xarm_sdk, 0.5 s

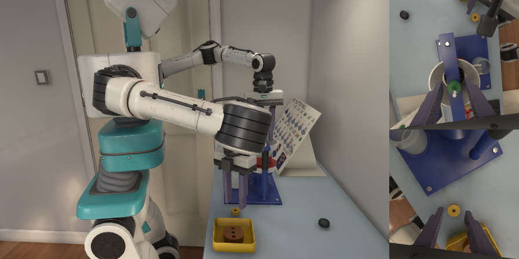R 349 -129 47, 0 0 -100, 64 -77 0, 44. L 486 18 206, 0 0 -100, -98 21 0, 47. Base. Camera 186 -839 495, 6 96 -27, 99 -8 -6
right.set_servo_cartesian([349.3, -128.9, 47.3, 179.7, -0.1, 39.6])
right.set_gripper_position(295)
left.set_servo_cartesian([485.5, 17.6, 206.0, -180.0, 0.0, -102.3])
left.set_gripper_position(310)
base.move(0.0, 0.0, 0.0)

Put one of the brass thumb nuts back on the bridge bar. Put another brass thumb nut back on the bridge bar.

right.set_servo_cartesian([349.6, -129.0, 47.1, 179.8, -0.1, 39.6])
left.set_servo_cartesian([483.9, 29.1, 250.7, -179.9, 0.1, -100.3])
left.set_gripper_position(290)
